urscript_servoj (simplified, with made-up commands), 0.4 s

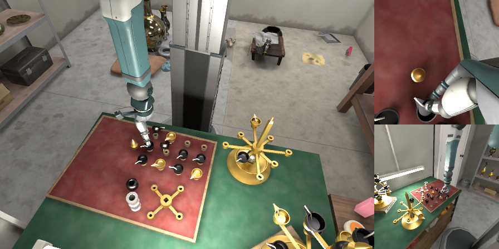R joints 6 95 87 -2 130, 450 -22 37, 43 42 -80, -57 -56 -60, 0, tips 15 36 125, 16 53 126, 7 43 70. Torso joints 970. Base. Camera 844 251 700, -61 -19 -77, -33 94 3
servoj([0.0980, 1.6560, 1.5247, -0.0338, 2.2706])
rq_move(255)
set_thumb([0.015, 0.036, 0.125])
set_index([0.016, 0.053, 0.126])
set_middle([0.007, 0.043, 0.070])
set_torso([0.970])
set_base([0.000, 0.000, 0.0000])

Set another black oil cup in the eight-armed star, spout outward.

servoj([0.1005, 1.6010, 1.5920, -0.0476, 2.2680])
set_thumb([0.015, 0.040, 0.124])
set_index([0.016, 0.052, 0.125])
set_base([0.000, 0.000, -0.0003])
